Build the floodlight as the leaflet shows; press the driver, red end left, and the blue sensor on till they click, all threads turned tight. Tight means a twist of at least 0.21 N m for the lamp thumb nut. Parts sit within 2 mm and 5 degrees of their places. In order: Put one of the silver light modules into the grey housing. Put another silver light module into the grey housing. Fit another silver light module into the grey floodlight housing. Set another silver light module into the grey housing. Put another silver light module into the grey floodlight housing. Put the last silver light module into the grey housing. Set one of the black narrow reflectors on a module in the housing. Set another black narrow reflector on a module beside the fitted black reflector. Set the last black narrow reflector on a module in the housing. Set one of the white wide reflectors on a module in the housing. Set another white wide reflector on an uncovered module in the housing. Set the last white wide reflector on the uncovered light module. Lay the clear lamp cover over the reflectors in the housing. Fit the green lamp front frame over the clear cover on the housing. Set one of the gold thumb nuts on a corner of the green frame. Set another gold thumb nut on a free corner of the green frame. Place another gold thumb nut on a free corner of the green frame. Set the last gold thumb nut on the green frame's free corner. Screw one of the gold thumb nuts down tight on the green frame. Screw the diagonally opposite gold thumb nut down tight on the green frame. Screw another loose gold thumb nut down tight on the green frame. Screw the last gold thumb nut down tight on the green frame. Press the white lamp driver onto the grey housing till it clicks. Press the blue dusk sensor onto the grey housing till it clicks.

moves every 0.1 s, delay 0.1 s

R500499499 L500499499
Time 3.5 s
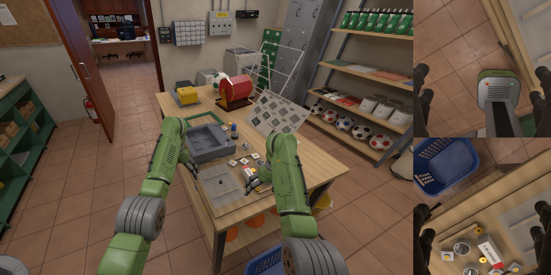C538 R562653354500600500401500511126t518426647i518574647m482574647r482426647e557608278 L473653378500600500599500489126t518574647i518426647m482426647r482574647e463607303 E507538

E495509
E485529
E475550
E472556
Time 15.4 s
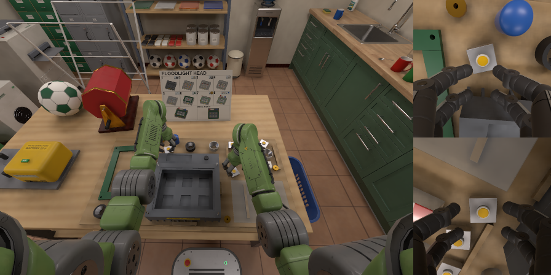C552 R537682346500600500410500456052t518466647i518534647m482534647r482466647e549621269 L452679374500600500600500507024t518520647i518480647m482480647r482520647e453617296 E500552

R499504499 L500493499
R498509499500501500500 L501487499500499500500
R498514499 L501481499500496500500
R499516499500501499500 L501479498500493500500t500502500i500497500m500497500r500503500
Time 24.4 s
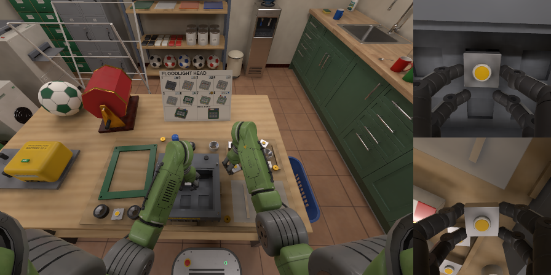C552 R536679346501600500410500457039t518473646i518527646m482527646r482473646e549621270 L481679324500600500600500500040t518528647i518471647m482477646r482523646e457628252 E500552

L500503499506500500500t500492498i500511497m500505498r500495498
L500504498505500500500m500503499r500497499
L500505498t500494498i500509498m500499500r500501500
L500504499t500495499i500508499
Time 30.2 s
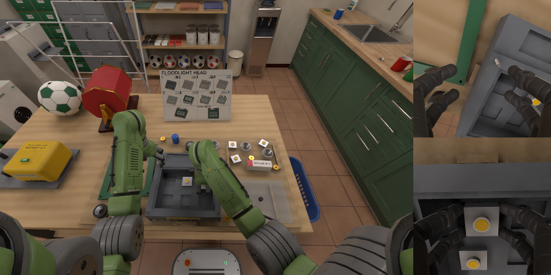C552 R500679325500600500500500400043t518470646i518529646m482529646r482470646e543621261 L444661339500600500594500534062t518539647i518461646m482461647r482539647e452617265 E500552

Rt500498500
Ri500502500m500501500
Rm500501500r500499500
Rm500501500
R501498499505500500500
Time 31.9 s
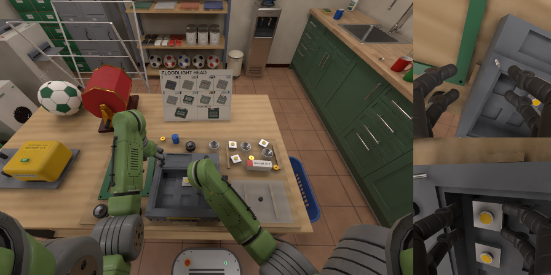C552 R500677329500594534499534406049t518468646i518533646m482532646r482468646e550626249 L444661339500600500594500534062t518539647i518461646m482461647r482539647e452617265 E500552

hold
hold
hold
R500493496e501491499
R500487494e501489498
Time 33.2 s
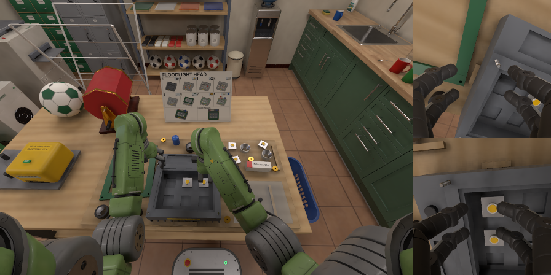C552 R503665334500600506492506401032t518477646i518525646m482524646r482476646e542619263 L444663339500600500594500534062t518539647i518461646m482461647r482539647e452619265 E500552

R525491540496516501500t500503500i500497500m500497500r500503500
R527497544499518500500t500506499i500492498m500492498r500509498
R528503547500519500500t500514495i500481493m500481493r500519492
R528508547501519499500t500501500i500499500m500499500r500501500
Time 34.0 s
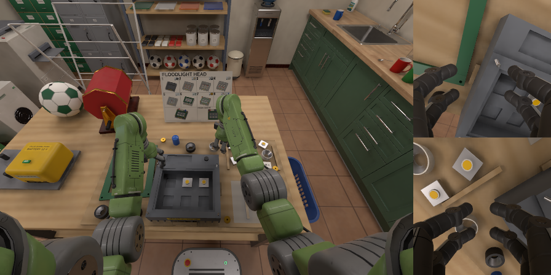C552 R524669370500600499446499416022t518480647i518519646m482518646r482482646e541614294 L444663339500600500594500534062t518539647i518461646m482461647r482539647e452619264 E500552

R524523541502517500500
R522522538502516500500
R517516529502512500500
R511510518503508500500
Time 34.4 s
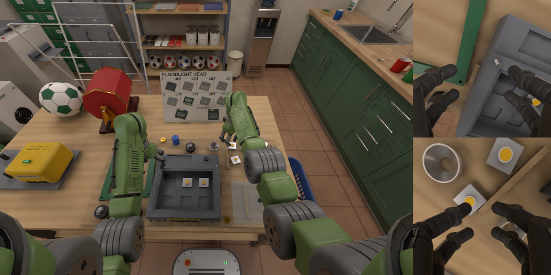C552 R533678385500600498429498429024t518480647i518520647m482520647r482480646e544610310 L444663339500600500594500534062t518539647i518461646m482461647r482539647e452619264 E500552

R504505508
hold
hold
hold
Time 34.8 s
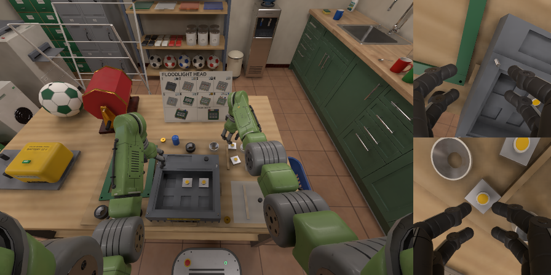C552 R536681390500600500424500435024t518480647i518520647m482520647r482480646e545607314 L444663339500600500594500534062t518539647i518461646m482461647r482539647e452619264 E500552

R500504499500500500500
R500510499
R499514499
R499516498
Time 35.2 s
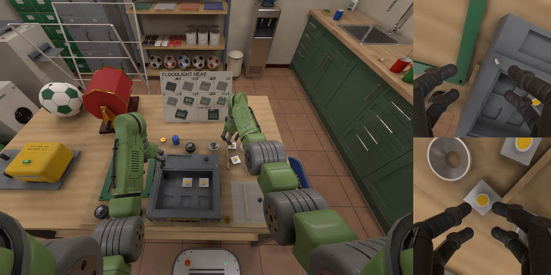C552 R535684390500600500424500435024t518480647i518520647m482520647r482480646e545607314 L444663339500600500594500534062t518539647i518461646m482461647r482539647e452619264 E500552

R500515498
R500512498
R501506498
R500502498
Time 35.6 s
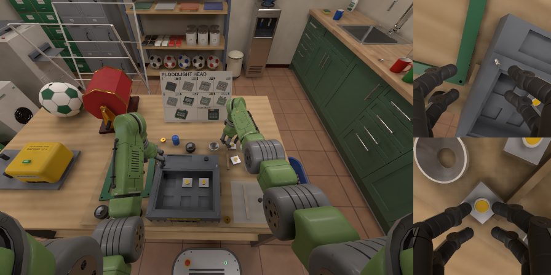C552 R535689391500600500424500435024t518480647i518520646m482520647r482480646e544608316 L444663339500600500594500534062t518539647i518461646m482461647r482539647e452619264 E500552

hold
Rt500503500i500498500m500497500r500503500
Rt500505500i500496500m500495500r500505500
Rt500505500m500495500
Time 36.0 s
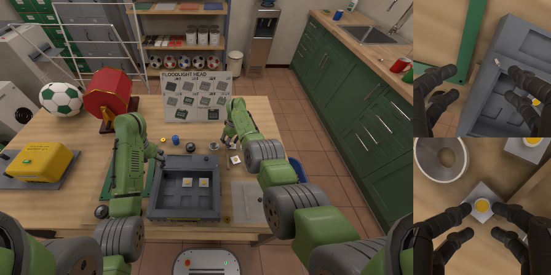C552 R535689391500600500424500435024t518480647i518520646m482519647r482481647e544608316 L444663339500600500594500534062t518539647i518461646m482461647r482539647e452619265 E500552

Rt500505500i500496500m500496500r500504500
Rt500505499i500493498m500493498r500507498
Rt500505498i500492497m500492497r500507497
Rt500507497i500490497m500492497r500508497
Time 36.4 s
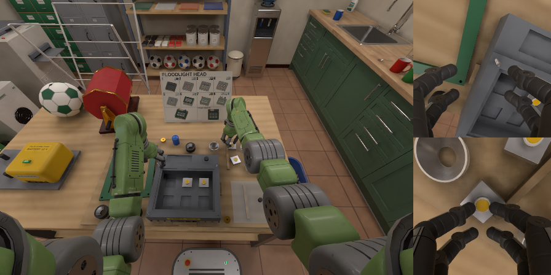C552 R535689391500600500424500435015t518485647i518516646m482511646r482488646e544607316 L444663339500600500594500534062t518539647i518461646m482461647r482539647e452619265 E500552

Rt500506498
Ri500492498
hold
R501502497r500501500
R504502499
R508502501
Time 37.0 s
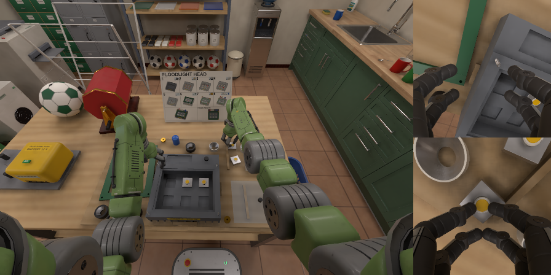C552 R535689391500600500424500435014t518486646i518515646m482507644r482493644e544608316 L444663339500600500594500534062t518539647i518461646m482461647r482539647e452619264 E500552

R510502502
R511502502t500502499i500493498m500499500
R509502501t500500499i500497499r500501500
Rt500499500i500499500m500501500r500499500
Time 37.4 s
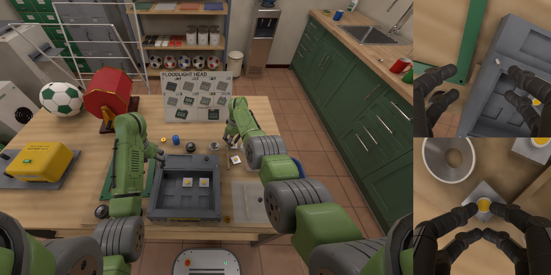C552 R538689392500600500424500435013t518488646i518517646m482507644r482493644e546605319 L444663339500600500594500534062t518539647i518461646m482461647r482539647e452619265 E500552

Rt500498501i500501500m500501500r500498500
Rt500497501i500501500m500502500r500497500
R502502498t500496500i500501500m500503500r500497500
Rt500497500
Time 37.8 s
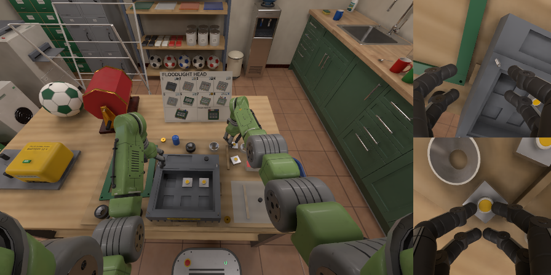C552 R539689393500600500424500435018t518486646i518520646m482508644r482491644e546605319 L444663339500600500594500534062t518539647i518461646m482461647r482539647e452619265 E500552

hold
R502501497t500497500i500502500m500504500r500496500
R501496497t500490501i500509501m500513502r500488502
R501491498t500484501i500517501m500519502r500482502
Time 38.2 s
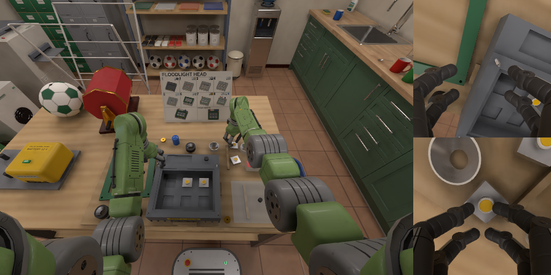C552 R539689393500600500424500435021t518483646i518521646m482510644r482489644e546605319 L444663339500600500594500534062t518539647i518461646m482461647r482539647e452619264 E500552

R501489498501498500500t500485500i500516500m500519501r500482501
R501491497500495500500t500492500i500507500m500512501r500487501
R501494496500489500500i500499500
R502494496500485500500i500497500m500503500
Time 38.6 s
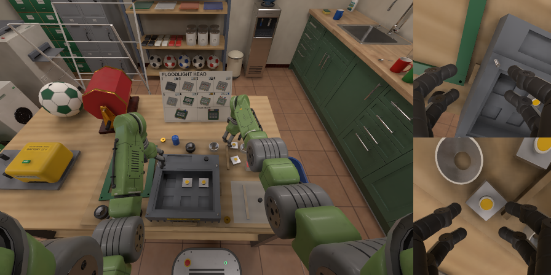C552 R539686392500600500426500432055t518466646i518537647m482531646r482469646e546606316 L444663339500600500594500534062t518539647i518461646m482461647r482539647e452619264 E500552

R503496494500482500500
R503496495500480500500m500501500
R503497495500480500500
R503497495500480500500
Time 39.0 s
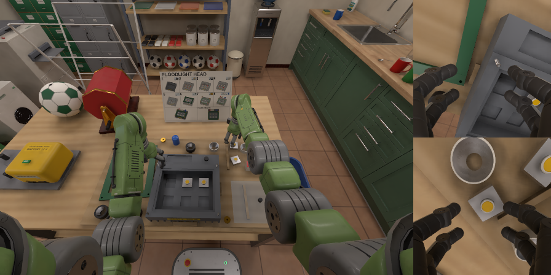C552 R540685391500600500446500416052t518466647i518534647m482534646r482466647e547607315 L444663339500600500594500534062t518539647i518461646m482461647r482539647e452619264 E500552

R502497495500480500500
R502498495500480500500
R503498495500481500500
R503499495500483500500
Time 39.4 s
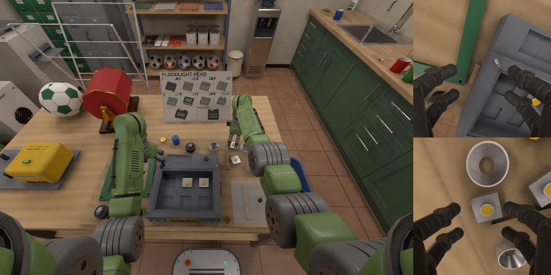C552 R540684390500600500472500404052t518466647i518534647m482534647r482466647e547608313 L444663339500600500594500534062t518539647i518461646m482461647r482539647e452619264 E500552

R502499497500487500500
R501500497500492500500
R501499498500496500500
hold
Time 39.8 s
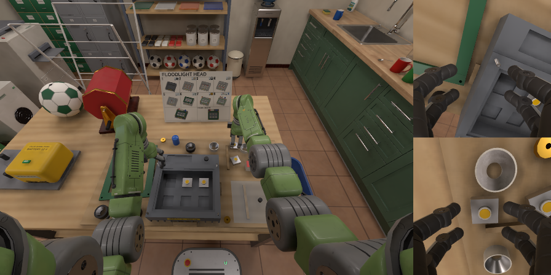C552 R541684389500600500492500400052t518466647i518534647m482534647r482466647e548608312 L444663339500600500594500534062t518539647i518461646m482461647r482539647e452619264 E500552

hold
hold
R499503498e499496502 Le500501502
R498508497e498499501
R498513497501501499500e498503501
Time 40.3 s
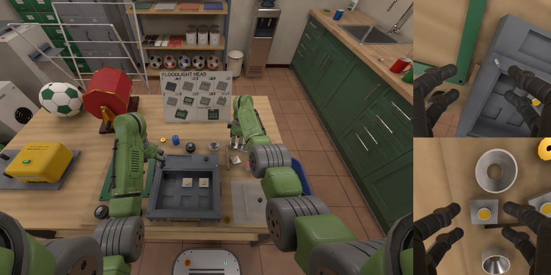C552 R541685388500600500493500400052t518466647i518534647m482534647r482466647e548608312 L444663339500600500594500534062t518539647i518461646m482461647r482539647e452619264 E500552

R499516497
R500514497
R500511498
R500506498
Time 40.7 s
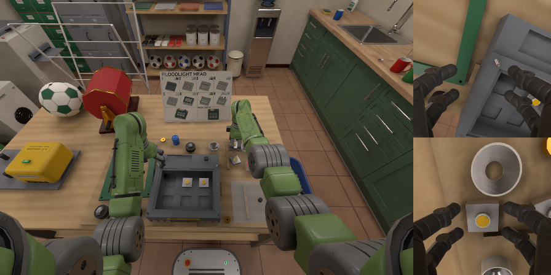C552 R541690388501600500492500400052t518466647i518534647m482534647r482466647e547609313 L444663339500600500594500534062t518539647i518461646m482461647r482539647e452619264 E500552

hold
hold
Rt500503500i500497500m500497500r500503500
Rt500505500i500495500m500495500r500505500
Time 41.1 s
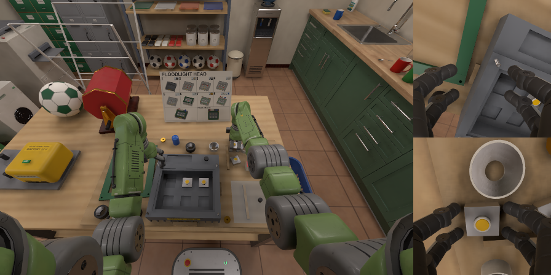C552 R541692388501600500492500400052t518466647i518534647m482534647r482466647e547609313 L444663339500600500594500534062t518539647i518461646m482461647r482539647e452619264 E500552

Rt500505500i500495500m500495500r500505500
Rt500505500i500495500m500495500r500506500
Rt500503499i500495499m500495499r500505499
Rt500511496i500483495m500483495r500517495
Rt500519493i500473490m500472490r500527490
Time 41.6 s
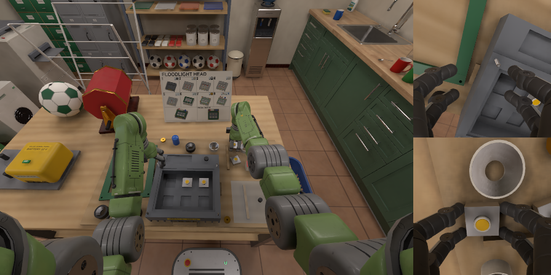C552 R541692388501600500492500400041t518472646i518529647m482529647r482472647e547609313 L444663339500600500594500534062t518539647i518461646m482461647r482539647e452619264 E500552

Rt500519494i500472490m500472490r500528490
Ri500474491m500474491r500526491
Rt500517495i500475492m500475492r500525491
Rt500516495i500476492m500476492r500524492
Ri500477492m500477492r500523492
Rt500515496i500478493m500477493
R500492499r500522493
R500483498m500478493
R498472494
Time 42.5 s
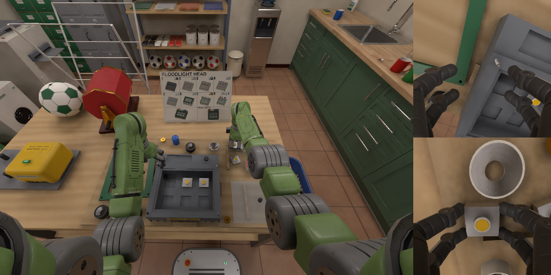C552 R541691388501600500492500400039t518473646i518527646m482527646r482473646e547609312 L444663339500600500594500534062t518539647i518461646m482461647r482539647e452619264 E500552

R495465487i500479493m500479493r500521493
R488463477
R483467468499499500500t500514496i500480494m500479494
R479471461m500480494r500520494
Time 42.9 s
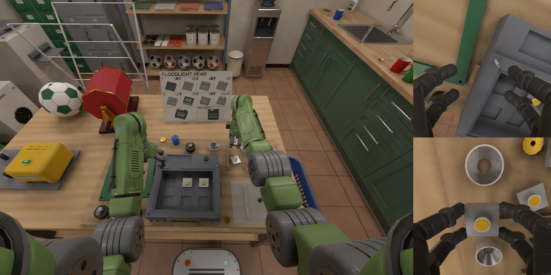C552 R538678383500600501492501400038t518473646i518527646m482527646r482473646e546610305 L444663339500600500594500534062t518539647i518461646m482461647r482539647e452619264 E500552

R478473458499499500500
R477474457t500513496
R476475456498498500500
R476478456
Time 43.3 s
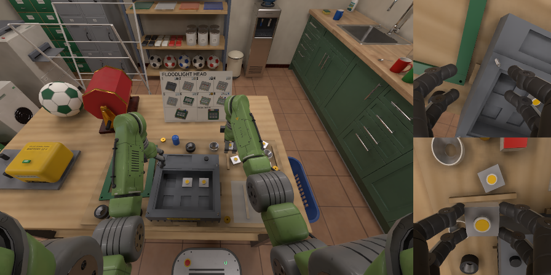C552 R529667367500600502493502400039t518473646i518527646m482527646r482473646e544613290 L444663339500600500594500534062t518539647i518461646m482461647r482539647e452619265 E500552

R476482455
R475488454498499500500
R474495452
R474502452499498500500e500512469
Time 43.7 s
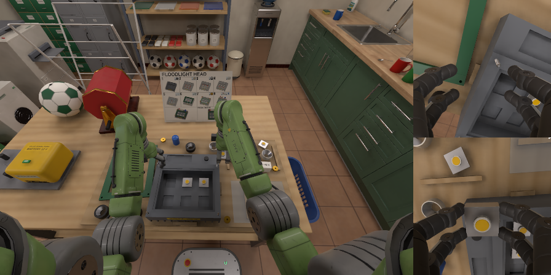C552 R521659351500600501495501400039t518473646i518527646m482527646r482473646e543613276 L444663339500600500594500534062t518539647i518461646m482461647r482539647e452619265 E500552

R474507452
R475511452
R475514454498499500500
R477520457
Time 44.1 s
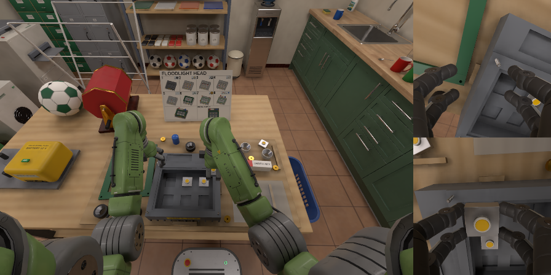C552 R510659332501600502497502400039t518473646i518527646m482527646r482473646e543616263 L444662339500600500594500534062t518539647i518461646m482461647r482539647e452618265 E500552

R480523462499499500500
R487527473
R493530484499499501500e505513491 Le500499500
R497526493
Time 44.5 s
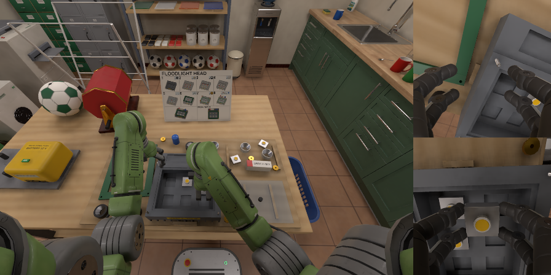C552 R501668316501600501498501400039t518473646i518527646m482527646r482473646e546623254 L444662339500600500594500534062t518539647i518461646m482461647r482539647e452618265 E500552

R499518497
R501508499
R501502499
hold
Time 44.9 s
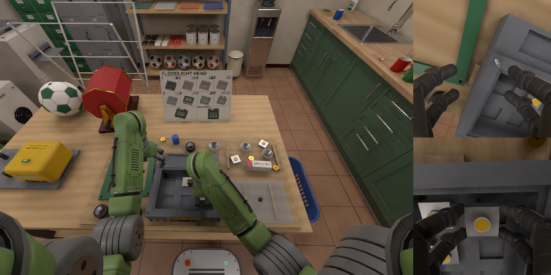C552 R500678313500600500499500400039t518473646i518527646m482527646r482473646e546626253 L444662339500600500594500534062t518539647i518461646m482461647r482539647e452618265 E500552

hold
R501502499
R501504500
R501506500
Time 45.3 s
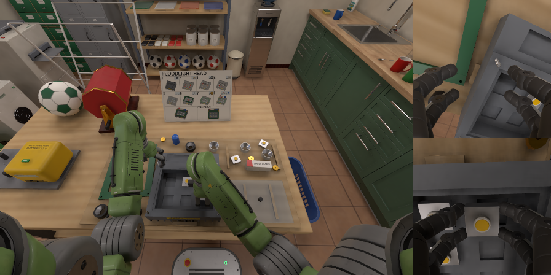C552 R500679313500600500499500400039t518473646i518527646m482527646r482473646e547626253 L444662339500600500594500534062t518539647i518461646m482461647r482539647e452618265 E500552

R501506499t500510497i500485496m500485496r500515496
Rt500504499i500495499m500495499r500505499
Rt500499500i500501500m500501500r500499500
R500500499t500499500i500501500m500501500r500499500
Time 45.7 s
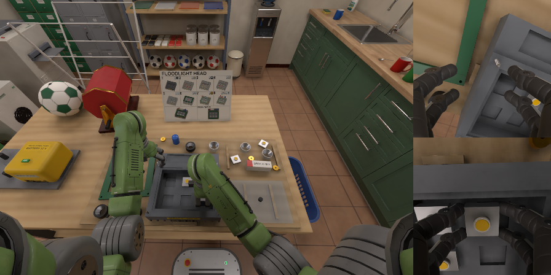C552 R500680313500600500499500400041t518472646i518529646m482529646r482472646e547627253 L444662339500600500594500534062t518539647i518461646m482461647r482539647e452618265 E500552

Rt500498500i500501500m500501500r500499500
Rt500498500i500502500m500502500r500498500
Rt500498500i500502500m500502500r500498500
hold
Rr500498500
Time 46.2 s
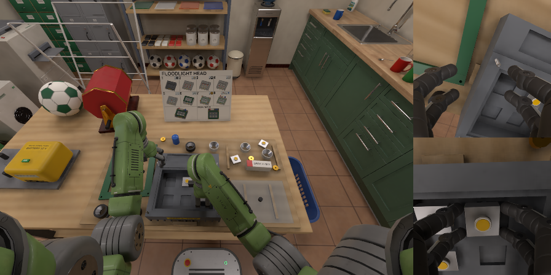C552 R500681313500600500499500400045t518470646i518530646m482531646r482470647e547627253 L444662339500600500594500534062t518539647i518461646m482461647r482539647e452618265 E500552

Rt500499500i500501500m500501500
hold
R501498499495499500500
R501497500489499500500
R500495501485500500500
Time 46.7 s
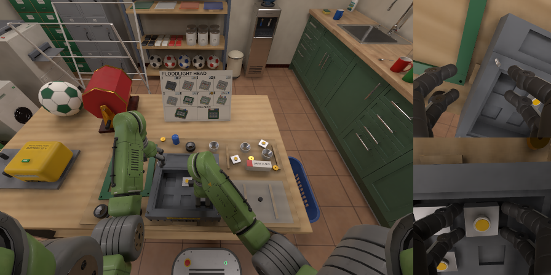C552 R500680313500600495500495400048t518468646i518532646m482532646r482468647e546627254 L444662339500600500594500534062t518539647i518461646m482461647r482539647e452618265 E500552

R500495502483500500500
R500495501483500500500
R501495499485500501500
R501496494491500501500
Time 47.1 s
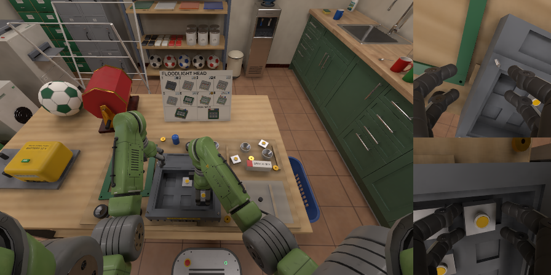C552 R500678313500596471499471404048t518468646i518532646m482532646r482468647e541621264 L444662339500600500594500534062t518539647i518461646m482461647r482539647e452618265 E500552

R501498491496500500500 L501499498
R500500489
R500500491
R501499495
